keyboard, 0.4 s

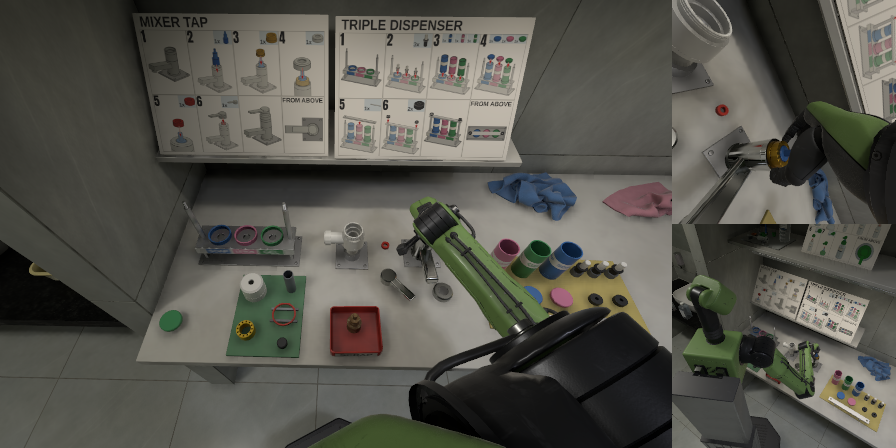R 237 667 486, 44 89 11, -24 0 97, 28, tips 14 17 124, 16 77 126, 6 43 73, -10 40 65. Base. Head -25 53. Camera 787, 0 80 60, 100 0 0

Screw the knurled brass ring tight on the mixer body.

> f2 s1 i14 q39 l17 x1 thumb 1 0 0 index -1 -1 0 ring 0 0 1
